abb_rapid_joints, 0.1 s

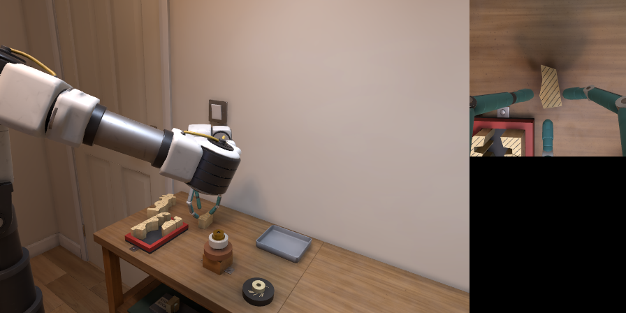R joints 62 36 -74 86 -115 78 -22, 571 -99 866, 13 9 -99, -34 -93 -13, 46, tips 0 -29 199, 26 15 199, -25 15 199. Torso joints 448. Base. Camera -67 -821 1394, 70 64 -31, 68 -73 4
MoveAbsJ [61.9,36.3,-73.9,86.0,-114.9,78.1,-22.3], vmax, fine, tool0;
g_MoveTo 45.9;
Set_thumb [0.0,-28.6,198.9];
Set_index [26.0,15.3,198.9];
Set_middle [-25.3,14.7,199.1];
Set_torso [448.0];
Set_base [0.0,0.0,0.0];

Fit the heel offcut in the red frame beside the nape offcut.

MoveAbsJ [62.0,36.3,-74.0,85.8,-115.5,77.3,-23.0], vmax, fine, tool0;
g_MoveTo 45.1;
Set_thumb [0.0,-29.3,199.4];
Set_index [26.0,14.9,199.3];
Set_middle [-25.5,14.5,199.6];
Set_base [0.2,-0.1,0.0];
